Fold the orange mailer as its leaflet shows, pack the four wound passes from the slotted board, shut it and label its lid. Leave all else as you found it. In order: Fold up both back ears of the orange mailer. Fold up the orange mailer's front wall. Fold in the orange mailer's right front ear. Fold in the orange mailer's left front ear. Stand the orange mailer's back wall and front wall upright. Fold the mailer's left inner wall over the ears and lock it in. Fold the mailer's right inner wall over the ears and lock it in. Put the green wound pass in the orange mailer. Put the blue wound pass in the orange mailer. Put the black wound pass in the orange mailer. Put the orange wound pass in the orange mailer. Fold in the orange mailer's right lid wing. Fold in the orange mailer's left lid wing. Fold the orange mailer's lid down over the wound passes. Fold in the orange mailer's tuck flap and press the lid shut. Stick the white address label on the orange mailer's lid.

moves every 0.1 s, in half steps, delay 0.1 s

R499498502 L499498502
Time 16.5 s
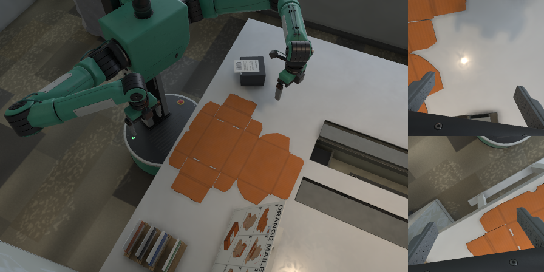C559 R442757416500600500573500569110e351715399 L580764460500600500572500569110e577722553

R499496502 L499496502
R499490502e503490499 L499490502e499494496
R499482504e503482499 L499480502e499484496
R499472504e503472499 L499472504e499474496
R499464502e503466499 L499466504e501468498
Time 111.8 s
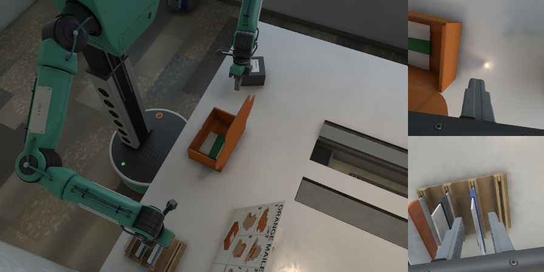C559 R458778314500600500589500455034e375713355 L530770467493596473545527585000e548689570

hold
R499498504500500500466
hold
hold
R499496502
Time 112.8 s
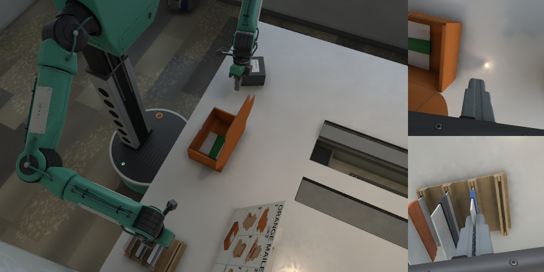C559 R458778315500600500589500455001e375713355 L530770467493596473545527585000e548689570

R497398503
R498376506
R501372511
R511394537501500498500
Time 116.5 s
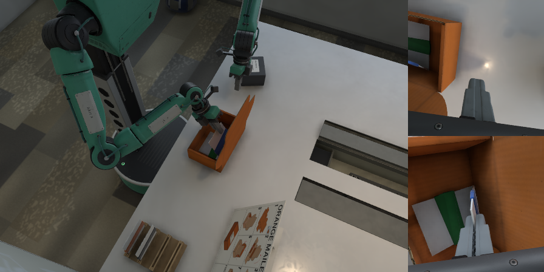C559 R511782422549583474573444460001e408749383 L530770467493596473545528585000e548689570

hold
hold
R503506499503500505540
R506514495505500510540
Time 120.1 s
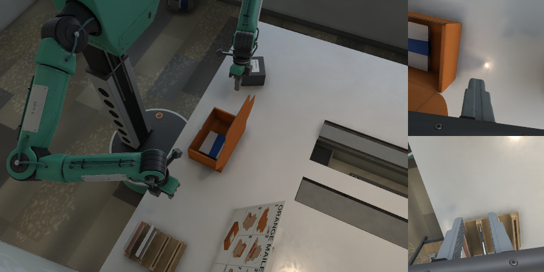C559 R461760346502600499589498454033e369711356 L530770467493596473545528585000e548689570

R441480394
R445482401499500502500
R465488439
R487494481
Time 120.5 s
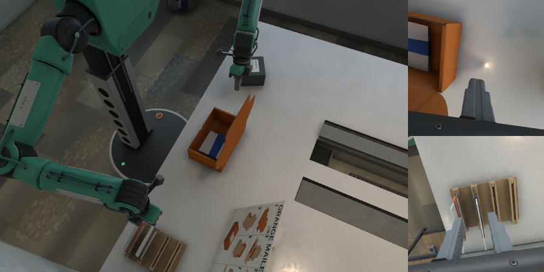C559 R450757324500600501589500455033e361702354 L530769467493596473545527585000e548689570

R499496502
hold
R499502504
R496532499
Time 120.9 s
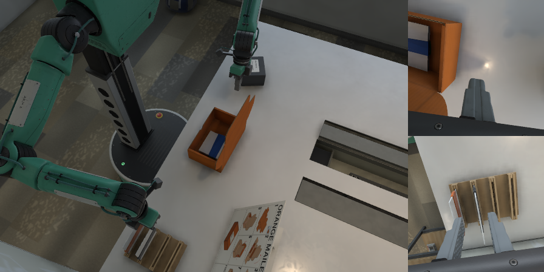C559 R450757323500600500589500455033e361701354 L530770467493596473545528585000e548689570

R495562494
R498574493
R499568496
R498560499e511522505
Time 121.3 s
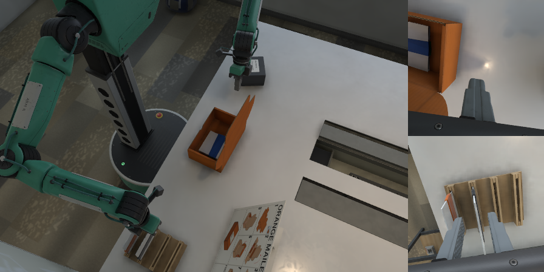C559 R449769321500600501589500455033e362705355 L530770467493596473545527585000e548689570

R499550504
R499528504
hold
R499498502
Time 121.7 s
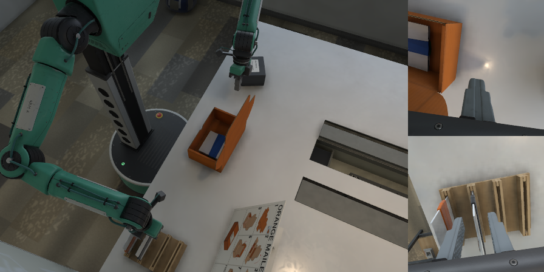C559 R449778321500600500589500455033e363709356 L530770467493596473545527585000e548689570

hold
R499496504500500500466
R499496504
hold
hold
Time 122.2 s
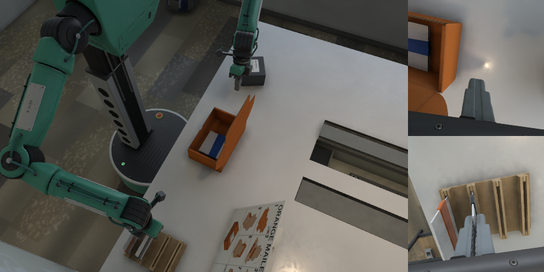C559 R449778321500600500589500455002e363709356 L530770467493596473545527585000e548689570

R499494502
R499474502
R501448503
R499414502
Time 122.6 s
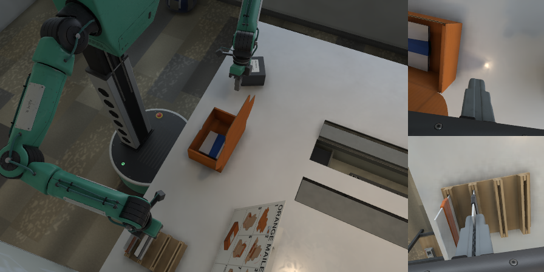C559 R449775321500600501589501455001e363708356 L530770467493596473545527585000e548689570

R499388504
R500374508
R505378518
R522408549499500497500
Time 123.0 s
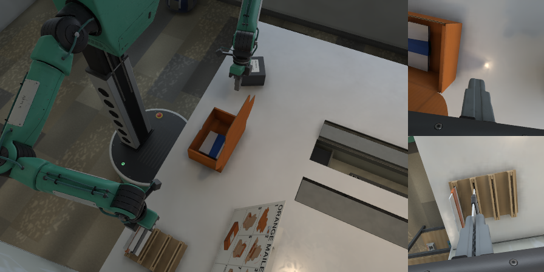C559 R449752322500600500589500455001e361700354 L530769467493596473545527585000e548689570

R540444581497500497500
R551476604497500495500
R557492612497500495500
R557502614498502493500
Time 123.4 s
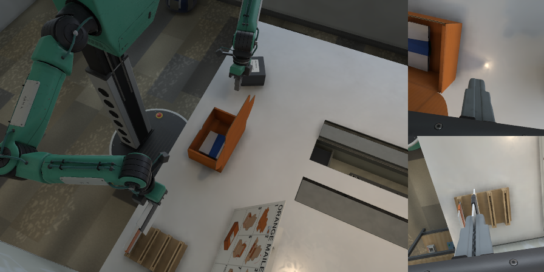C559 R458742339503600498589496455001e364701353 L530770467493596473545527585000e548689570

R557506612498502493500
R555508612e563552507
R557512612497500495500e572552510
R557512612498500493500e573536508
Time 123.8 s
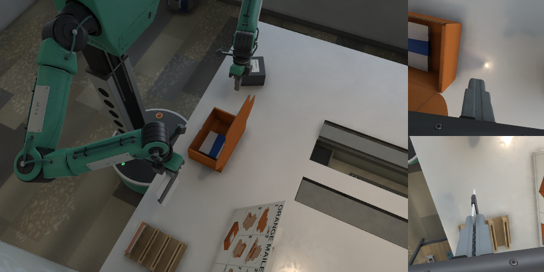C559 R470744362507600496589492454001e375711354 L530770467493596473545527585000e548689570

R557514612498500493500e577530509
R555514612498502493500e584538518
R556516610498502493500e590550528
R556516610497500495500e595552538
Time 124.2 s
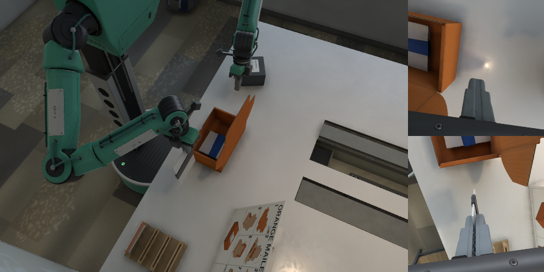C559 R483747385512599494588487454001e391719356 L530770467493596473545527585000e548689570

R558514610497500495500e596548542
R555516612498500493500e595544551
R556518610496500492500e591540551
R555528599493502487500e576536553
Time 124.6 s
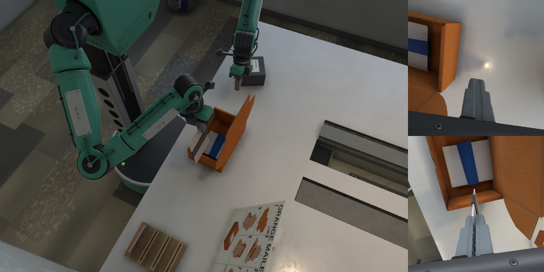C559 R495751408516598491587482454001e411729365 L530770467493596473545527585000e548689570

R554542582491502481500
R547562552487500469500e505546544
R539576523481500461500
R526584504480500462500
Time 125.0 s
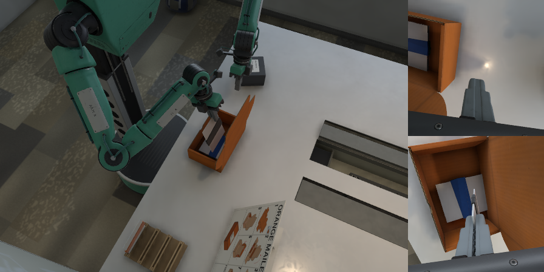C559 R507761423531593483582464455001e421737376 L530770467493596473545528585000e548689570

R518582495484500470500e451540522
R513570492489498480500e453542529
R509554492493498489500e462540534
R502528492e478524523
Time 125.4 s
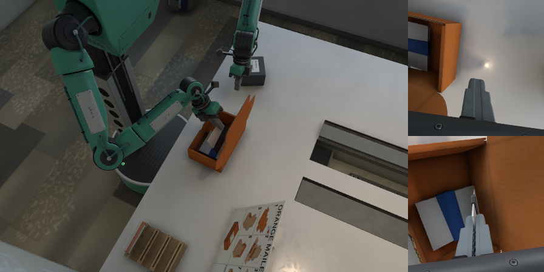C559 R511777423548584474574445460001e412746381 L530769467493596473545528585000e548689570

R497510495e491508508
hold
hold
hold
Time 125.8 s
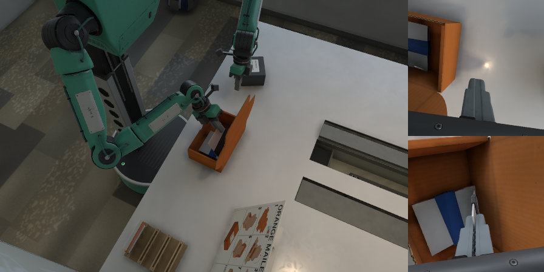C559 R511780422549583474573444461001e409749384 L530770467493596473545528585000e548689570

R497498501
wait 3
R503506499501500503540
R507514498506502508540
R500526500511502518540
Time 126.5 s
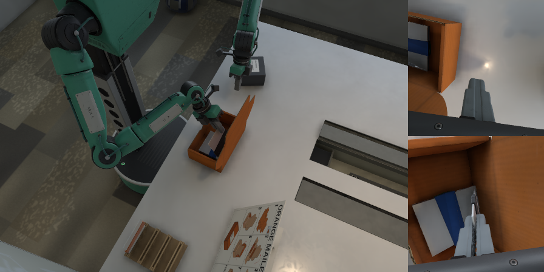C559 R512781422548584474574446460014e409749384 L530770467493596473545528585000e548689570

R491534503514500528540
R486540506517500533540
R485538508517500533527e527498506
R485536508517500533500
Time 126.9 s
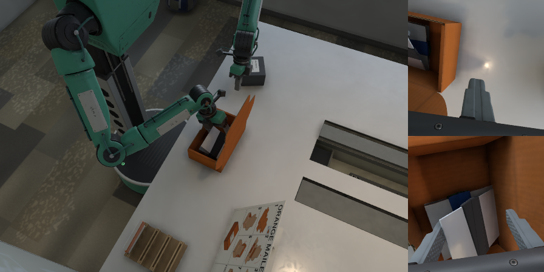C559 R510789423529594484583467455089e413750386 L530770467493596473545528585000e548689570

R486532506519500533500
R485528508518500531500
R483518507514500528500
R487480507
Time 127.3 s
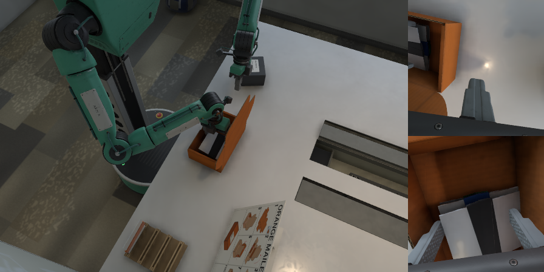C559 R508796425507600496588492452090e418750389 L530770467493596473545528585000e548689570

R493440502e516484488
R496418501499500497500e518478483
R498420499497500495500
R497450501
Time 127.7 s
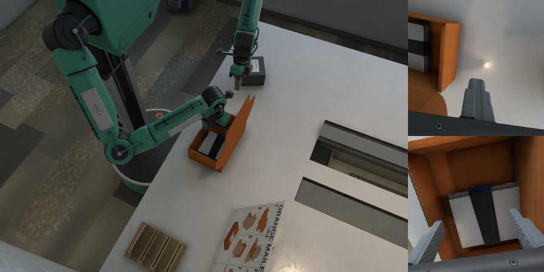C559 R507783425504600498588496452090e422747387 L530769467493596473545528585000e548689570

hold
hold
hold
hold
R471474466500500500460
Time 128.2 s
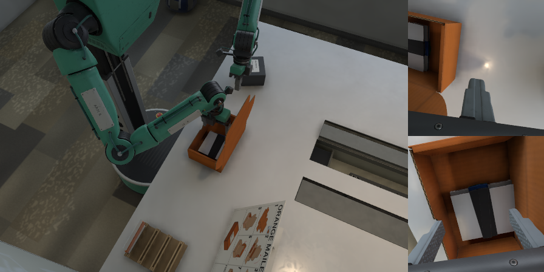C559 R507779425505600497588495452090e423746386 L530770467493596473545528585000e548689570

R440452429500500500460
R424448407500500500460e427468433
R422458407500498500478e422462436
R425466403501498503500e418460441
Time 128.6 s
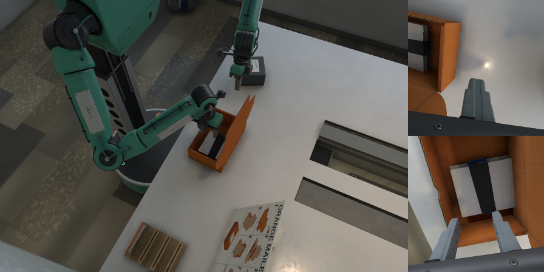C559 R497772413505600497588494452037e413743378 L530770467493596473545528585000e548689570

R428474402e414458448
R428478400e412454452
R428482400499500502500e411448457
R428482400501498503500
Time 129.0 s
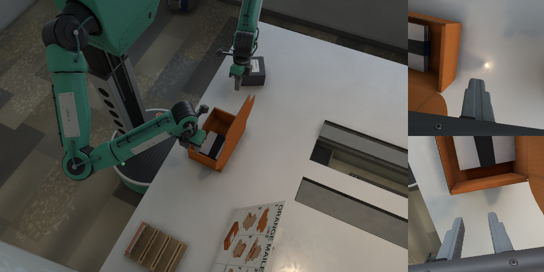C559 R482766392504600498588496453033e394734366 L530770467493596473545528585000e548689570

R426480402501498503500
R427480400
R428482400499500502500
R428482400
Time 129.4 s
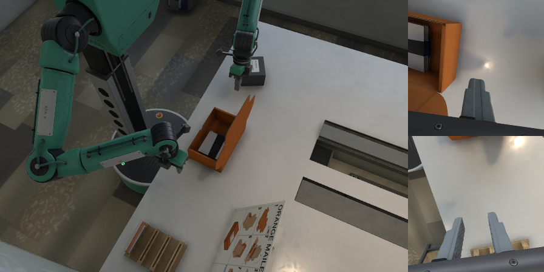C559 R467763371503600499589497454033e374720359 L530770467493596473545528585000e548689570

R430480403501498503500
R430480403
R430480403499498502500
R428480402
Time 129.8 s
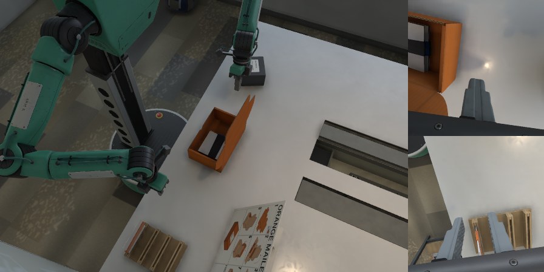C559 R452759349502600500589499455033e358704356 L530770467493596473545528585000e548689570

R434482408499500502500
R457488443
R483494482499500502500
hold
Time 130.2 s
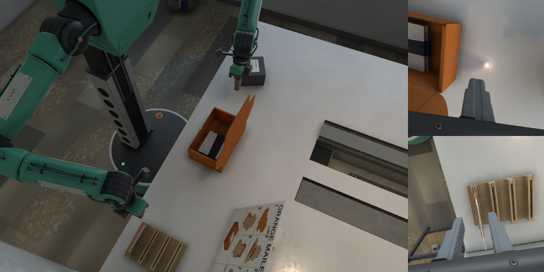C559 R440756331501600500589500455033e350690355 L530769467493596473545527585000e548689570

hold
hold
hold
R498498506
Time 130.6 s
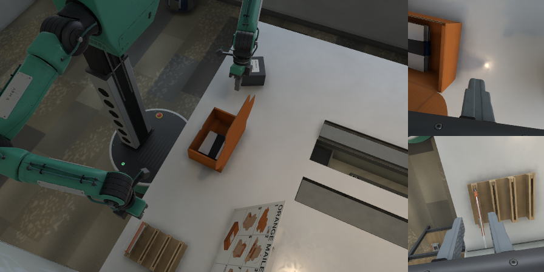C559 R440756331500600500589500455033e350690355 L530770467493596473545527585000e548689570

hold
hold
hold
R495528490
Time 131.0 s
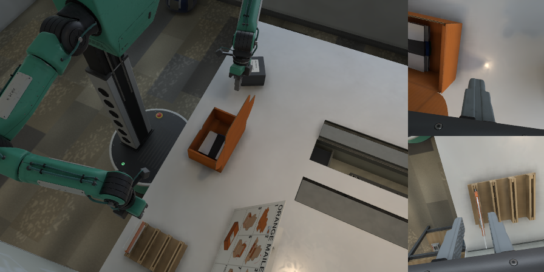C559 R440756331500600500589500455033e350690355 L530770467493596473545527585000e548689570

R490560478
R488576477
R491570482
R495562494
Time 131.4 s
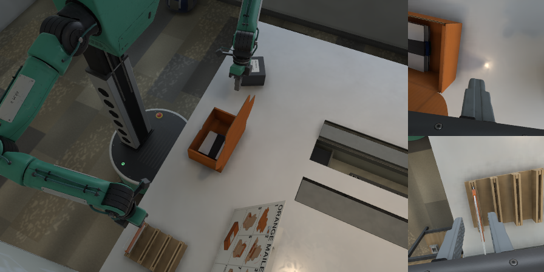C559 R438769327500600500589500455033e351695356 L530770467493596473545527585000e548689570

R498552499
R499530504
hold
R499498504
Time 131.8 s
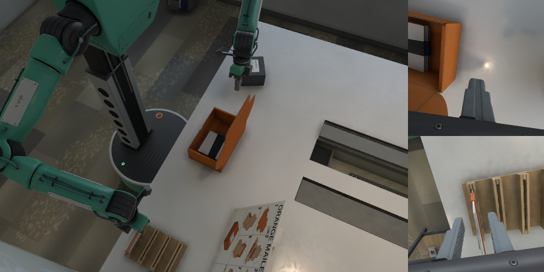C559 R438778326500600500589500455033e352701357 L530770467493596473545527585000e548689570

hold
R499498502500500500466
hold
hold
hold
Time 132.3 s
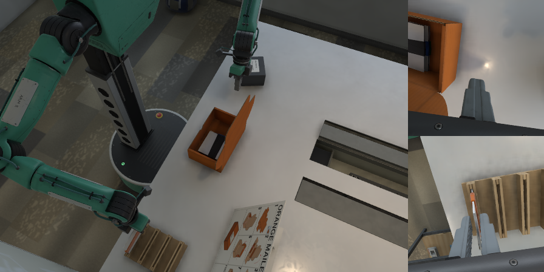C559 R438778326500600500589500455002e352701357 L530770467493596473545527585000e548689570

R499494502
R499474502e499486496
R499448504e494466492
R499412504
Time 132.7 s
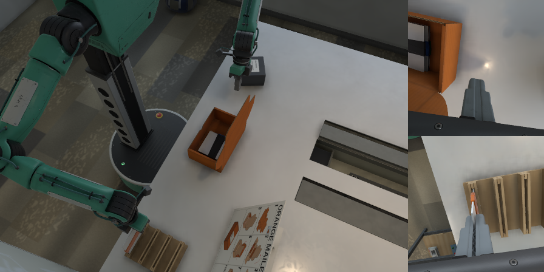C559 R437777326499600500589501455001e352700357 L530770467493596473545527585000e548689570

R499386504
R501374509
R507380519
R527410548499500497500
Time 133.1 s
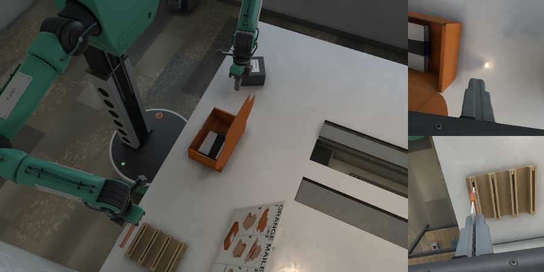C559 R438755326500600500589500455001e350688355 L530769467493596473545527585000e548689570

R549444578497500495500
R563476599497500495500
R567492607497502495500
R569504607498502493500
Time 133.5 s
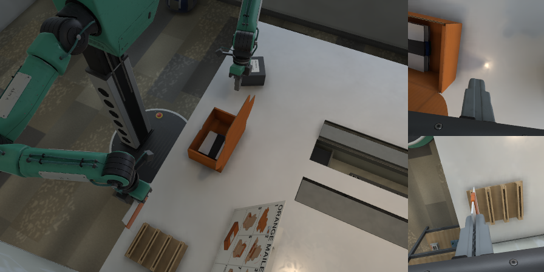C559 R447742340503600498589497455001e353691354 L530770467493596473545527585000e548689570

R570506606498500493500
R569508607498500493500
R567510607497502495500
R567514607497502495500e590554507
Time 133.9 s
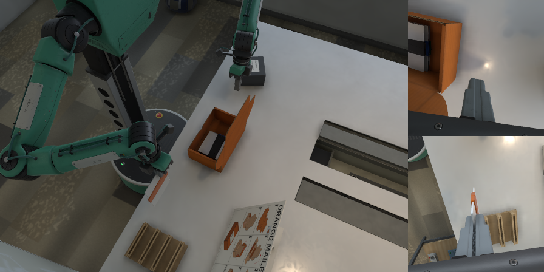C559 R462743362507600496589492455001e368708355 L530770467493596473545527585000e548689570

R567514607498500493500e594542508
R568514605498500493500e598546516
R568516605498500493500e602536517
R568516603498502493500e604528522
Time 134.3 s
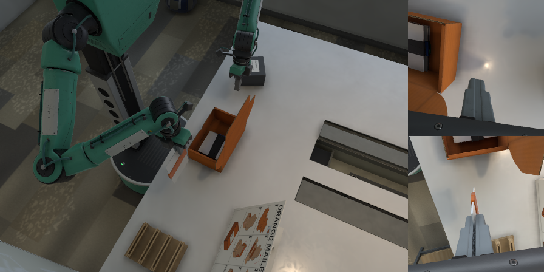C559 R477747384511599494588488454001e387720357 L530770467493596473545527585000e548689570

R568514603498502493500e605536533
R568514605497500495500
R567516602496500492500
R566526596493500487500
